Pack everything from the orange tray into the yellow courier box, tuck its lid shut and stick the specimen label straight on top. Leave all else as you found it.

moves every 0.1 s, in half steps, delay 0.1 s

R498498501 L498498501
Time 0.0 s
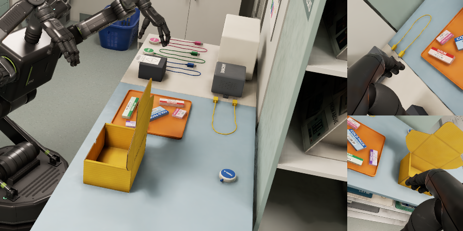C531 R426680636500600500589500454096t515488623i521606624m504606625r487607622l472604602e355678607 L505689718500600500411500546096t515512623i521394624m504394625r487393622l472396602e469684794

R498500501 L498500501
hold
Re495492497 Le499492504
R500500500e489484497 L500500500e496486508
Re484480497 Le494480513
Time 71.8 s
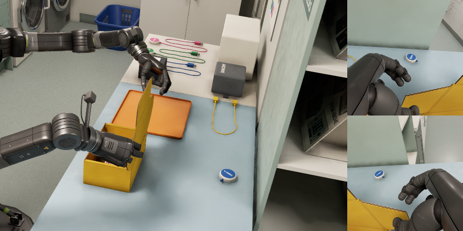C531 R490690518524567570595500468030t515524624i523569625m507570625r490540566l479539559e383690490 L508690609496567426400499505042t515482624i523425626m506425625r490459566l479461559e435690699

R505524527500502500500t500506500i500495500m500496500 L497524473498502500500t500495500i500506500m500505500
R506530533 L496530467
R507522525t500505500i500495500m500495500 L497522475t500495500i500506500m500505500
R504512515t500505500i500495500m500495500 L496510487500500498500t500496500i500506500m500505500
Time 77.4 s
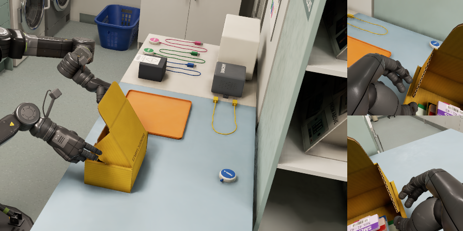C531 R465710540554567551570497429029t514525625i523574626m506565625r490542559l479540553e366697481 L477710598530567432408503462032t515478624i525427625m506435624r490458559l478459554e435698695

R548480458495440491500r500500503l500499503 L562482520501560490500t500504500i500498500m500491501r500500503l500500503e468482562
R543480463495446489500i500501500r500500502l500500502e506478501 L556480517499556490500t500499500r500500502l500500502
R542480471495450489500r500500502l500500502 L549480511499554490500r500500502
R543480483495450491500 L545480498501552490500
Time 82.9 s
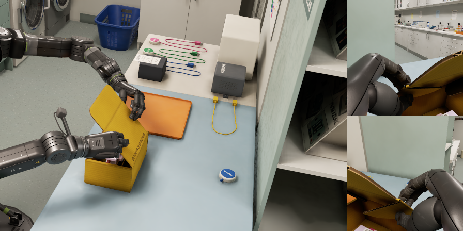C531 R481706545534563570591459494011t515534623i523559624m506561624r490542558l478541553e372700484 L490705586504563423414542529003t515460623i523444624m505441624r490458556l478458551e433700700

R493496473t500488500i500514500m500513500r500498503l501498503
R491492462t501479500i500521500m500519500r500498504l500500503
R488480454498502502500t501478500i500518501m500516501r500498503l500501503
R490462454491504507500t500488501r500499503l500500503
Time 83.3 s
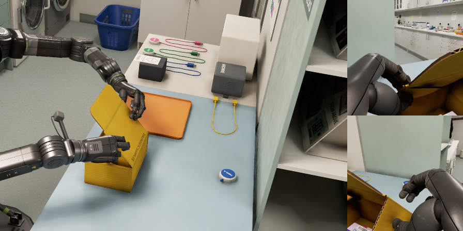C531 R480706539534564569591459494044t515518624i524576625m506577625r490540562l478540556e369701483 L490705586505563422414542529002t514460623i523445624m504441624r490458556l478458551e433700700

R497428477480510514500t500497501r500500502
R506402513471516522500r500500502e539408509
R510406560467520524500r500500502l501500501e563400526
R512430592469520524500l501500501e573410542
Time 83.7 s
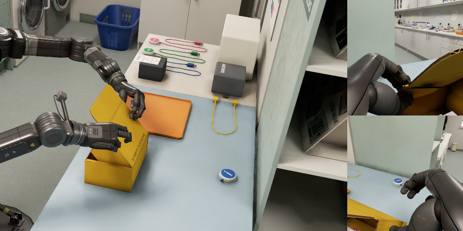C531 R480692536531576557594468492056t515511625i524582625m506583625r490539564l478540558e371691483 L490705586505563422414542529002t514460623i523445624m504441624r490458556l478458551e433700700

R511456614471518520500r500501501e583426557
R510468620473516519500r500501501l500499501e586432570
R510476624474514517500e586432584
R510478620476514517500e579430593
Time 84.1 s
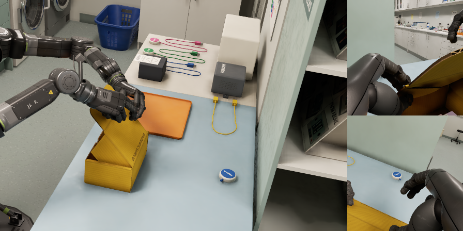C531 R482684556525589538597479485056t515511625i524582625m506583625r490540566l479539559e386675493 L490705586505563422414542529002t514460623i523445624m504441624r490458556l478458551e433700700

R508480604480512515500
R504486577484508512500
R500490544 Li498511495m501517491r499499500
R498496516496502501500
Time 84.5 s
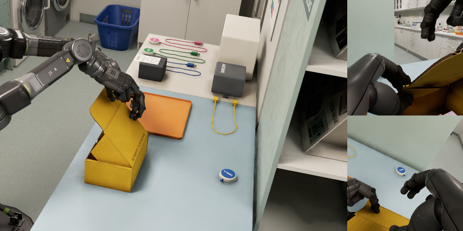C531 R484682575518595524597486481056t515511625i524582625m506583625r490540566l478539560e399663510 L490705586505563422414542529002t514460623i523445624m504441624r490458556l478458551e433700700

R498498500 L496502499
Lt501476489m497515492
hold
hold
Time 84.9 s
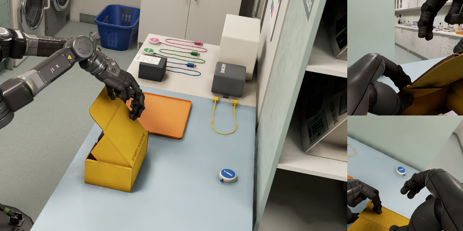C531 R484681575519595523597486480056t515511625i524582625m506583625r490540566l478539560e400662512 L490705586505563422414542529002t515460623i523445624m507442624r490457556l478458551e433700700

hold
R496496499
hold
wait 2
R489506505500500498500
